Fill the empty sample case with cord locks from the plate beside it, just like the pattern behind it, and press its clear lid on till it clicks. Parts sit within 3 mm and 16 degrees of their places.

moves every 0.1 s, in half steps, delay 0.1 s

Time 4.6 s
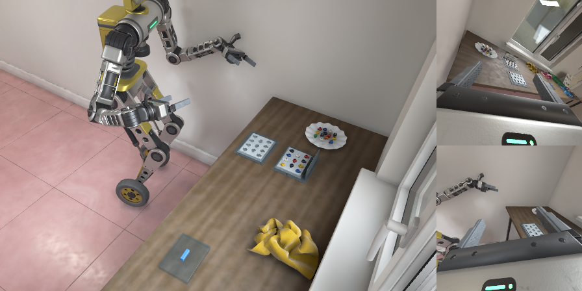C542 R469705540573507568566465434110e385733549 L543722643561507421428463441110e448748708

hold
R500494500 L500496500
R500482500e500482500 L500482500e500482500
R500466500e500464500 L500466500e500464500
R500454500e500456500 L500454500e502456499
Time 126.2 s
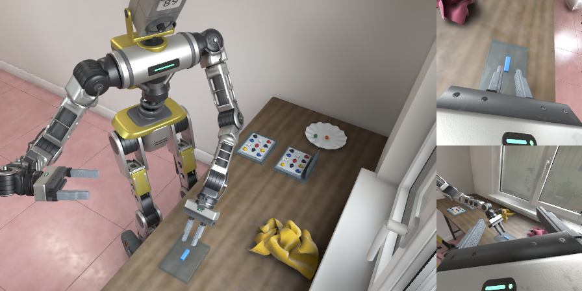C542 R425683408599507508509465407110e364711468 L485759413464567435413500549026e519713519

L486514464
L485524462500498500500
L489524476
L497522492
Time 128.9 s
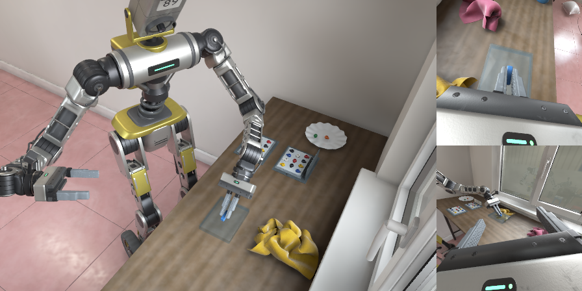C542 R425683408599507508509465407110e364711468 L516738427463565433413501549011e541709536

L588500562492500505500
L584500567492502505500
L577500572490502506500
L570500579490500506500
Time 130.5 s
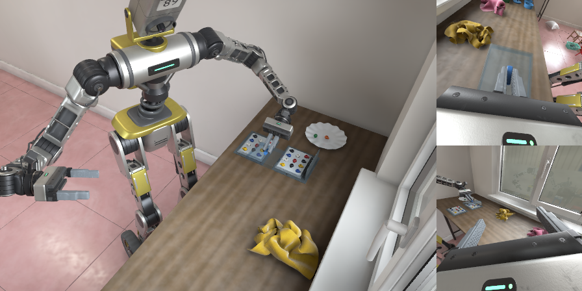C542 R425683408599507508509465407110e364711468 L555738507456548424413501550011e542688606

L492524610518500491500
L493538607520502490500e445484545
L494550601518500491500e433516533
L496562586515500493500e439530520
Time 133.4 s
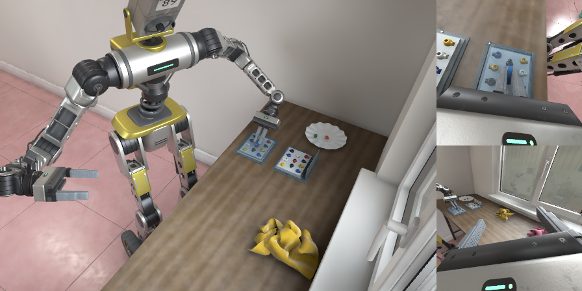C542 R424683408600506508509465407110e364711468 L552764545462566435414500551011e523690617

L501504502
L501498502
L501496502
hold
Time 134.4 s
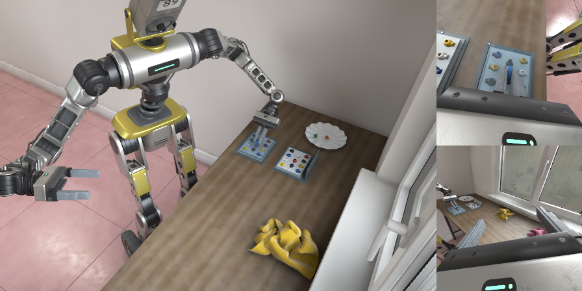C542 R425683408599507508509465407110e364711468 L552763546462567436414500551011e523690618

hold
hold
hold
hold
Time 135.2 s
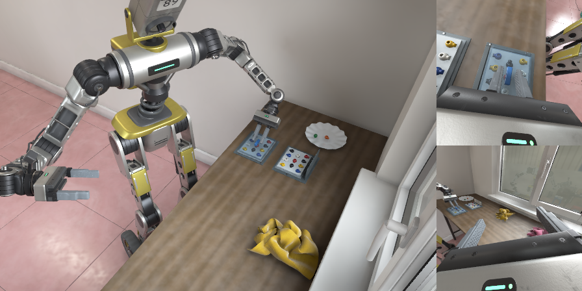C542 R425683408599507508509465407110e364711468 L552761546463567436414500551026e523688619

L530428481e516480502
L543426475e522494493
L545430474498500501500
L538440478
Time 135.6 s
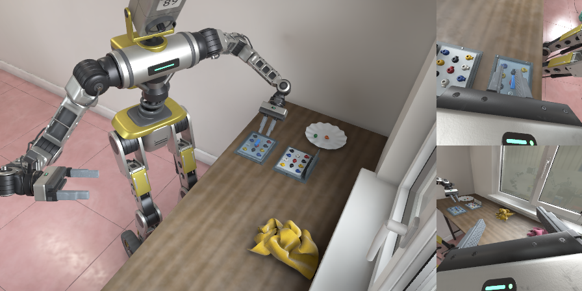C542 R425683408599507508509465407110e364711468 L558747542463567436414500551026e526684619

L527458483
L517476489
L508488495
hold
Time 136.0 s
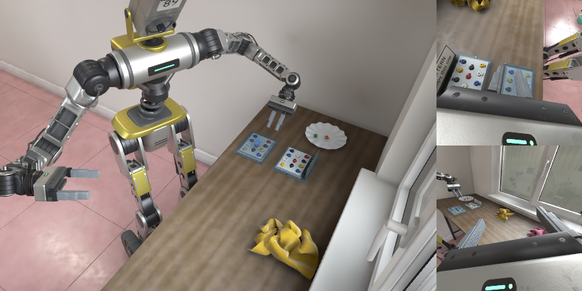C542 R425683408599507508509465407110e364711468 L565737538462567436414500551026e531682618

hold
hold
hold
hold
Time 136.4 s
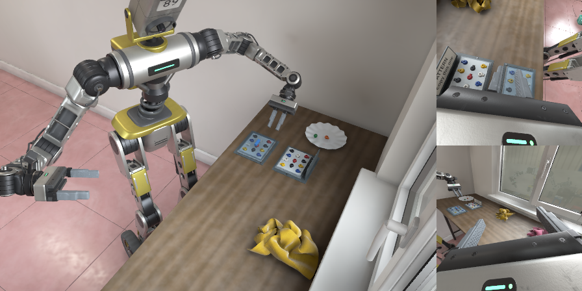C542 R425683408599507508509465407110e364711468 L565736538462567436414500551026e531682617

hold
hold
hold
hold
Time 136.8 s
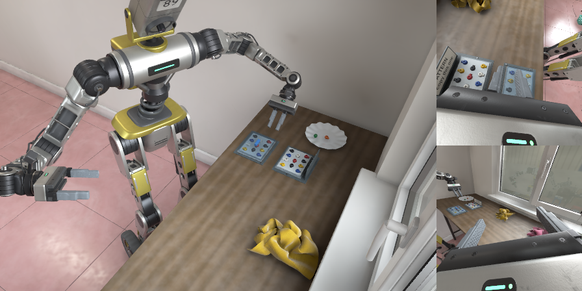C542 R425683408599507508509465407110e364711468 L565736538462567436414500551026e531682617

done
